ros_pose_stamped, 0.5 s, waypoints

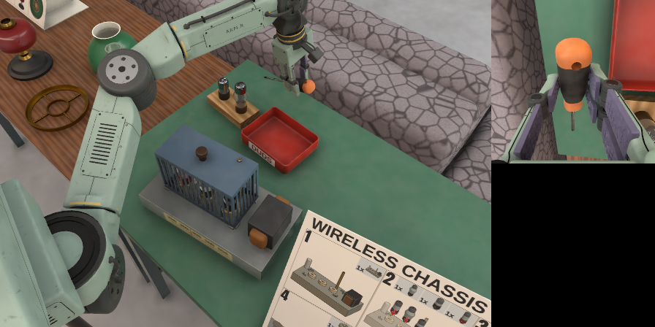R 856 223 113, 18 -7 -98, -97 -15 -17, 32. Base. Camera 318 -354 833, 32 49 -81, 83 -56 -2
pose: {position: {x: 0.8556, y: 0.2225, z: 0.1135}, orientation: {x: -0.752, y: 0.652, z: -0.091, w: 0.033}}
gripper: {position: 0.0318}
base: {forward: 0.0000, left: 0.0000, turn_left: 0.000}

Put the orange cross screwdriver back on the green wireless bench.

pose: {position: {x: 0.8637, y: 0.2614, z: 0.0480}, orientation: {x: -0.715, y: 0.679, z: 0.118, w: 0.116}}
gripper: {position: 0.0000}
base: {forward: -0.0001, left: 0.0000, turn_left: 0.000}
